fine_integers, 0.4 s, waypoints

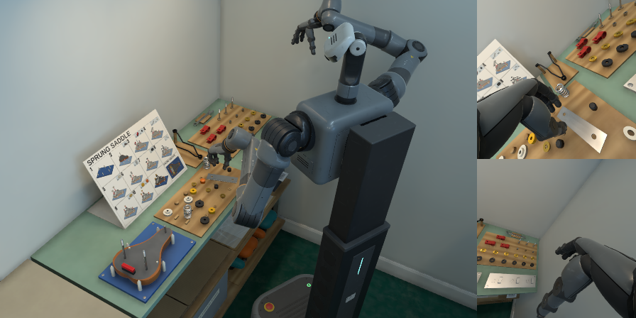R 551 -254 497, 0 0 -100, 100 0 0, 96, tips 17 -13 122, 29 106 123, 6 107 125, -18 107 121. L 487 186 90, 0 0 -100, -94 -33 0, 30, tips 17 -24 123, 26 -70 124, 6 -70 125, -13 -40 66. Base. Camera -789 953 1287, 65 -44 -62, -54 -84 3
55079,-25367,49739,22230,22197,-1,9600,1683,-1271,12193,2906,10596,12349,560,10700,12461,-1797,10679,12108,48730,18561,8969,25609,-18163,-32,3004,1683,-2363,12338,2565,-7027,12432,560,-7005,12466,-1311,-4027,6637,0,0,0

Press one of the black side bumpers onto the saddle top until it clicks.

55088,-25354,49750,22231,22204,2,9600,1682,-1266,12195,2905,10593,12351,560,10697,12462,-1797,10676,12109,51091,14355,6038,24201,-19870,106,3027,1690,-2342,12340,2599,-7029,12430,560,-6997,12432,-1320,-4026,6647,0,3,0
